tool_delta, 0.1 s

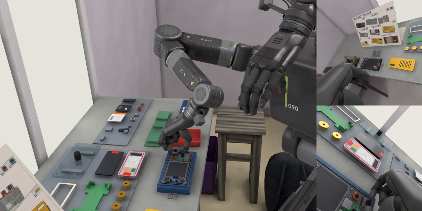R 11 628 916, 0 100 1, -98 -1 18, 6, tips 17 32 107, 18 60 108, 6 45 63, -10 43 56, -22 42 51. L 199 318 644, 0 100 0, 84 0 55, 96, tips 15 12 123, 21 -106 124, 4 -106 125, -13 -107 122, -28 -104 102. Base. Camera 660, -3 45 89, 100 7 0

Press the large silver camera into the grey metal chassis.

R501501501501502503494t501512493i502487493m500500500r500499500l500500500 L500500500 B500500500
